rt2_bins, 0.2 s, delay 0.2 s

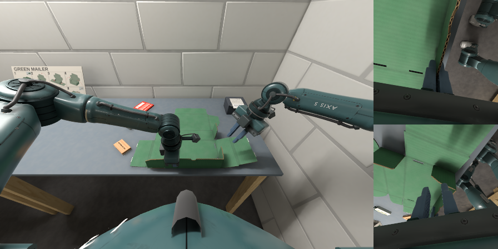R 450 -186 134, -1 37 -93, -84 -51 -19, 22. L 387 47 45, 1 -2 -100, -100 0 -1, 3. Base. Head 0 42. Camera 113 0 506, 74 0 -67, 0 -100 0

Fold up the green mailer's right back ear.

0 111 148 135 131 142 95 204 128 128 128 128 128 128 254 128 128 128 128 128
